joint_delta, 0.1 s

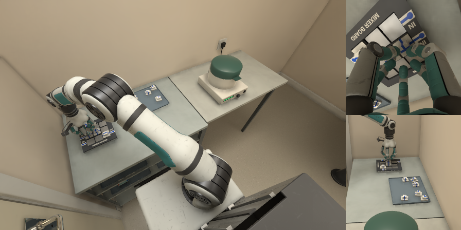R joints -32 52 70 1 59 31, 621 353 68, -2 0 -100, 100 1 -2, 28, tips 0 -23 147, 21 -7 146, 12 17 146, -12 17 146, -22 -7 147. Torso joints 652. Base. Camera 7 154 789, 52 -30 -80, -49 -87 0

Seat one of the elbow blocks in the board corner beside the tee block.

R539477520498504452509t500495500i506498501m504505501r496505501l495498500 B500500500
